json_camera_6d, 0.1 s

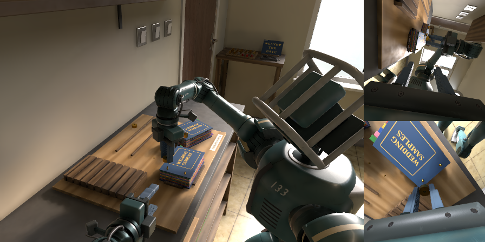R -49 116 871, -4 88 46, 62 39 -69, 24. L -73 195 668, 33 -27 91, 10 -94 -32, 50. Base. Camera 625, 4 -88 -47
{"right": {"position": [-0.049, 0.116, 0.871], "rotation": [0.787, -0.260, 0.559, 0.616, 0.387, -0.686], "gripper": 0.024}, "left": {"position": [-0.073, 0.195, 0.668], "rotation": [-0.939, -0.193, 0.285, 0.098, -0.944, -0.315], "gripper": 0.050}, "base": [0.000, 0.000, 0.000]}

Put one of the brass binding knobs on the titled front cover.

{"right": {"position": [-0.049, 0.116, 0.871], "rotation": [0.767, -0.273, 0.581, 0.640, 0.379, -0.668], "gripper": 0.016}, "left": {"position": [-0.073, 0.195, 0.668], "rotation": [-0.939, -0.193, 0.285, 0.098, -0.944, -0.315], "gripper": 0.050}, "base": [0.000, 0.000, 0.000]}
